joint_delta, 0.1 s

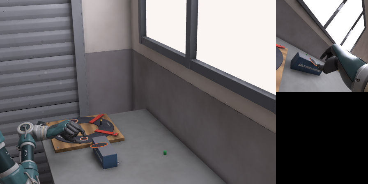R joints 20 22 -69 126 -68 -103 68, 453 -61 98, 72 -37 -59, 54 -24 81, 11, tips 15 28 125, 15 64 125, 7 44 74, -10 40 66, -21 39 59. Torso joints 634. Base. Camera 66 -1438 783, 41 85 -33, 90 -44 -2

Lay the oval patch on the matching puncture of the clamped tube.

R491505508506497508498501t500500500i500500500m500499499r500500500l501500499 B500500500
